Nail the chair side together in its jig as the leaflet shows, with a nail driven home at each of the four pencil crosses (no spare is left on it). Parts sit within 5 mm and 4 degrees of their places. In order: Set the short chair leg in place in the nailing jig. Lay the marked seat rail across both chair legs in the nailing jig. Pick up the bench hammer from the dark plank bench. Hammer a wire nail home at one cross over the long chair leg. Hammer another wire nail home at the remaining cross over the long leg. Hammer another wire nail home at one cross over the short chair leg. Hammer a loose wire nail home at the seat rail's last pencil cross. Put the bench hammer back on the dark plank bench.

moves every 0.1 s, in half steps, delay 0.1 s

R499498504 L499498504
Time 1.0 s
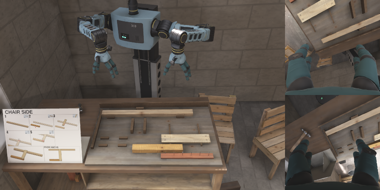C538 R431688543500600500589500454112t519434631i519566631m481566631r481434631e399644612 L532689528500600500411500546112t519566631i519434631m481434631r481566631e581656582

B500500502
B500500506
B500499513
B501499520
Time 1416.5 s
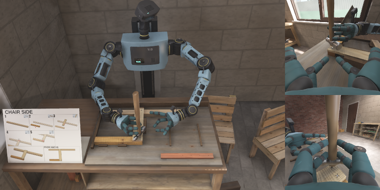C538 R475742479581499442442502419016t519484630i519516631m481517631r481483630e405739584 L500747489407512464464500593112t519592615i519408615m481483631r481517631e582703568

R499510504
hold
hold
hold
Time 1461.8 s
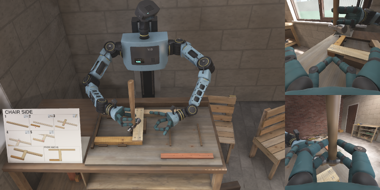C538 R468726481581500441441498419016t519484629i519517631m481517630r481483630e396733585 L499747489407512464464500593112t519592615i519408615m481493630r481507630e582703568

R499494504 L500496503t500485510i500524514m500480503r500519503
R497490510 L502490504t500462516i500538516m500454501r500546501
R493484520 L505482504
R483472538498496499500 L510464506i500523506
R475462560498490499500 L513448509t500495503i500509504m500495499r500505499
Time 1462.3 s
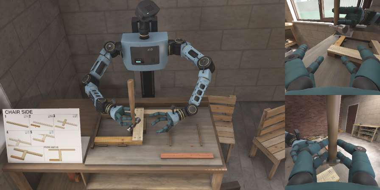C538 R467725483581500441441498419016t519484629i519517631m481517630r481483630e393733587 L500746489407512464464500593101t519558631i519440630m481455633r481545633e583701569

R467460588498480499500e444486544 L518438513500500497500t500499500i500504500m500495498r500505498
R462460609500470500500 L520436517501502496500t500496500i500506501m500504500r500496500
R460464624500462500500 L523440522501506490500t500488500i500516500m500512500r500488500
R458468630500458500500 L523448528503510484500t500482500i500525500m500524499r500476499
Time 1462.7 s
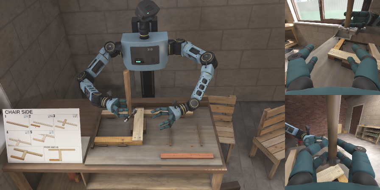C538 R463719496586500449449498414016t519484629i519517631m481517630r481483630e385731594 L503736490408514464464500593091t519554632i519447632m481450632r481550632e587695571

R454474624500460506500 L527456533504514480500t500502499i500496499m500493499r500506499
R445482613504464514500 L530460536507514477500m500486499
R431492596506474526500 L530462539508516475500t500511499
R420502581507484538500 L528464538508516475500r500509499
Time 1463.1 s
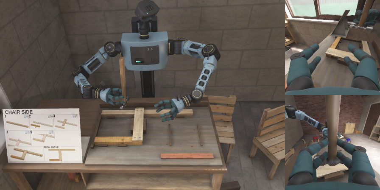C538 R453715520596505473473497404016t519484629i519517631m481517630r481483630e373725608 L508728497408526472472501596082t519550631i519452632m481452632r481547632e590681576

R412510572508490546500 L527466536507514477500
R407512565508494549500 L527468533507514477500
R407514563510494550500 L522476527506510481500
R407514563510494550500 L516482519503508487500
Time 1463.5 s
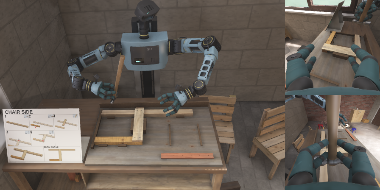C538 R437718533592533479479495402016t519484629i519517631m481517630r481483630e365712618 L513722503410540481480501598089t519553631i519447631m481447631r481553631e589672580

R407514563510496550500 L508490512
R407514563508496552500
R407514565508496552500
R408514564508496552500
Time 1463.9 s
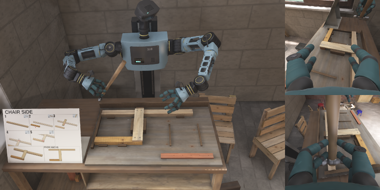C538 R420721543578560483483494402016t519484629i519517631m481517630r481483630e363700628 L514721504412544484482500598089t519553631i519447631m481447631r481553631e589670581

R408514564511496552500
R408514564511496552500e502462538
R408514564511496552500
R408514564510496550500
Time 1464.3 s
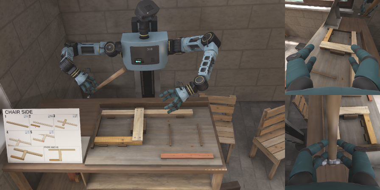C538 R404725554556582489487495401016t519484629i519517631m481517630r481483630e363691637 L514721504412544484482500598089t519553631i519447631m481447631r481553631e589670581

R410514565510494550500
R410516565508494552500
R410516565510496553500
R413514562510498550500
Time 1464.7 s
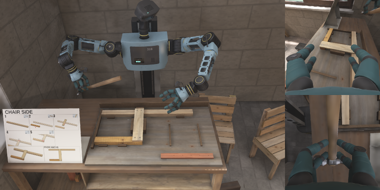C538 R387729565528596494491496400016t519484629i519517631m481517630r481483630e365682646 L514721504412544484482500598089t519553631i519447631m481447631r481553631e589670581

R423512556510504543500
R438512545510514535500
R460510529507528522500
R477508515505540512500
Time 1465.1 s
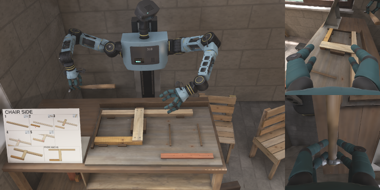C538 R373732574504600499487499401016t519484629i519517631m481517630r481483630e369676652 L514721505412544484482500598089t519553631i519447631m481447631r481553631e589670581

R489504507500546506500
R495504503500550503500
R496504505500550500500
R497502503500552500500
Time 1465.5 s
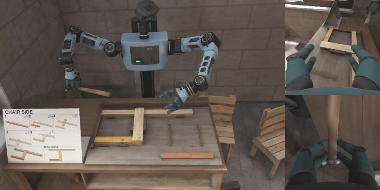C538 R371734575500600500460500408016t519484629i519517631m481517630r481483630e369675652 L514721504412544484482500598089t519553631i519447631m481447631r481553631e589670581

R496502502500552500500
R496504502500550500500
R497504500500550500500
R497504500499550502500
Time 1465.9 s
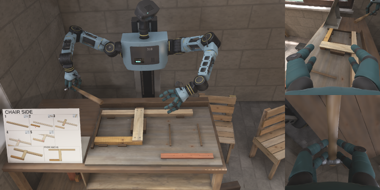C538 R370735575500600500436500423016t519484629i519517631m481517630r481483630e370674652 L514721504412544484482500598089t519553631i519447631m481447631r481553631e589670581

R496502499499550502500
R496504499500550500500
R497502497500550500500
R497504497500550500500
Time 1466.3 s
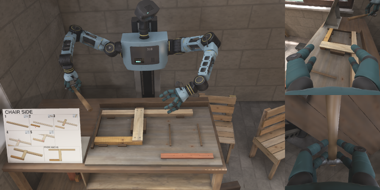C538 R369737574500600500415499447016t519484629i519517631m481517630r481483630e370673651 L514721504412544484482500598089t519553631i519447631m481447631r481553631e589670581

R498504499500550500500
R498504499500552500500
R497506497500552500500
R497510495497550500500
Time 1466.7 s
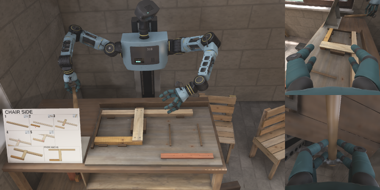C538 R368739574500600500402500480016t519484629i519517631m481517630r481483630e370672649 L514721504412544484482500598089t519553631i519447631m481447631r481553631e589670581

R495514493497550500500
R497516492497550500500
R495516490498550499500
R496516489497550497500
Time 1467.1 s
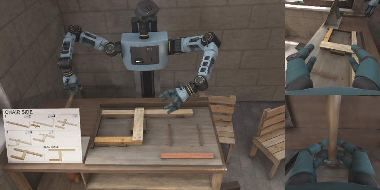C538 R367741572500600499400500508016t519484629i519517631m481517630r481483630e370672648 L514721504412544484482500598089t519553631i519447631m481447631r481553631e589670581

R496516489496550499500
R497516492496550499500
R497518492497550500500
R497518492497552500500
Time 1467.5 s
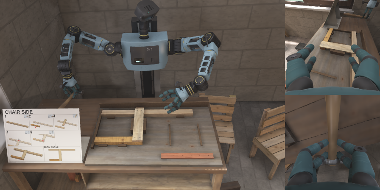C538 R366745570500600497407501538016t519484629i519517631m481517630r481483630e369672646 L514721504412544484482500598089t519553631i519447631m481447631r481553631e589670581

R498518490497552500500
R496516489496550499500
R498516490496550499500
R498516490496550499500
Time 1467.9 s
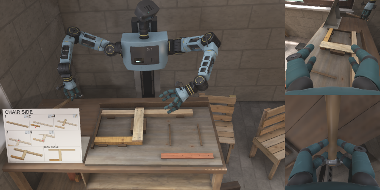C538 R365749568499600496424502565016t519484629i519517631m481517630r481483630e368673644 L514721504412544484482500598089t519553631i519447631m481447631r481553631e589670581

R498518490498548499500
R496522489498546499500
R498534490498536499500
R498544490497526500500
